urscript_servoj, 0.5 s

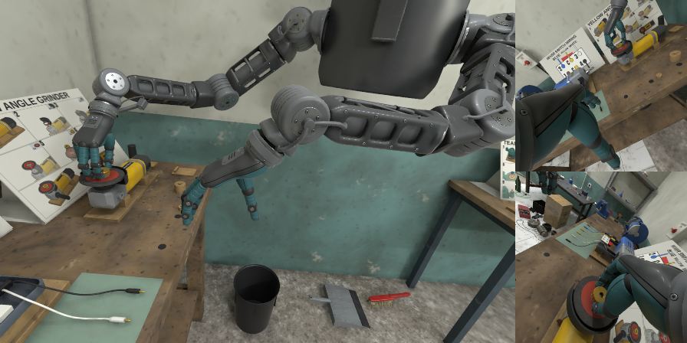R joints 15 43 9 72 64 -68 -45, 551 -551 131, 3 0 -100, 92 39 3, 27, tips 14 26 124, 24 67 125, 6 69 125, -10 40 61. L joints 57 -5 -63 59 53 -58 -10, 576 -175 163, 0 0 -100, -46 89 1, 96, tips 15 12 123, 21 -106 124, 4 -106 125, -13 -107 122. Torso joints 526. Base. Camera 890 15 427, -83 -35 -43, -43 90 10
servoj([0.2568, 0.7587, 0.1586, 1.2622, 1.1246, -1.1926, -0.7870]) # right
rq_move(183) # right
set_thumb([0.014, 0.026, 0.124]) # right
set_index([0.024, 0.067, 0.125]) # right
set_middle([0.006, 0.069, 0.125]) # right
set_ring([-0.010, 0.040, 0.061]) # right
servoj([0.9870, -0.0829, -1.1004, 1.0268, 0.9198, -1.0125, -0.1814]) # left
rq_move(0) # left
set_thumb([0.015, 0.012, 0.123]) # left
set_index([0.021, -0.106, 0.124]) # left
set_middle([0.004, -0.106, 0.125]) # left
set_ring([-0.013, -0.107, 0.122]) # left
set_torso([0.526])
set_base([0.000, 0.000, 0.0000])

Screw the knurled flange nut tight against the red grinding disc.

servoj([0.1722, 0.5250, 0.2091, 1.5734, 0.1725, -1.2287, 0.4724]) # right
rq_move(222) # right
set_thumb([0.019, 0.063, 0.108]) # right
set_index([0.021, 0.047, 0.118]) # right
set_middle([0.005, 0.049, 0.117]) # right
set_ring([-0.010, 0.041, 0.057]) # right
servoj([0.9866, -0.0830, -1.1010, 1.0265, 0.9182, -1.0113, -0.1808]) # left
